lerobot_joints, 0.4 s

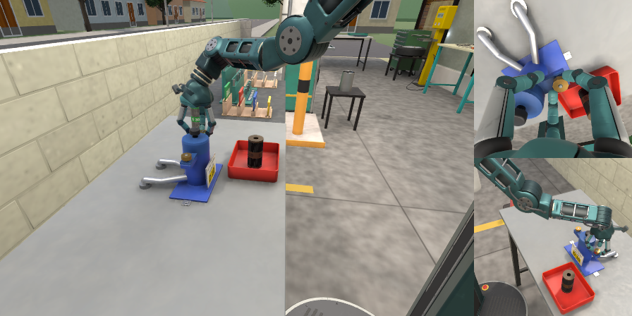R joints 3 36 52 39 -73 105, 601 41 137, 1 0 -100, -43 -90 -1, 35, tips 0 -26 152, 23 14 153, -21 12 152. Torso joints 839. Base. Camera 26 518 461, 57 -66 -49, -75 -66 1
{"j1.pos": 3.1, "j2.pos": 35.6, "j3.pos": 51.6, "j4.pos": 38.7, "j5.pos": -73.1, "j6.pos": 105.2, "grip.pos": 24, "thumb_x.pos": 0.0, "thumb_y.pos": -25.6, "thumb_z.pos": 152.4, "index_x.pos": 23.4, "index_y.pos": 13.5, "index_z.pos": 153.3, "middle_x.pos": -21.4, "middle_y.pos": 12.4, "middle_z.pos": 152.0, "t1.pos": 838.7, "forward.pos": 0.0, "left.pos": 0.0, "turn_left.pos": 0.0}

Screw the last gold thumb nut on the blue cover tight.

{"j1.pos": 4.8, "j2.pos": 47.4, "j3.pos": 27.5, "j4.pos": 40.8, "j5.pos": -79.1, "j6.pos": 79.2, "grip.pos": 24, "thumb_x.pos": 0.0, "thumb_y.pos": -25.8, "thumb_z.pos": 152.5, "index_x.pos": 21.7, "index_y.pos": 12.8, "index_z.pos": 152.2, "middle_x.pos": -22.4, "middle_y.pos": 13.4, "middle_z.pos": 152.0, "t1.pos": 838.7, "forward.pos": -0.2, "left.pos": 0.0, "turn_left.pos": -0.1}
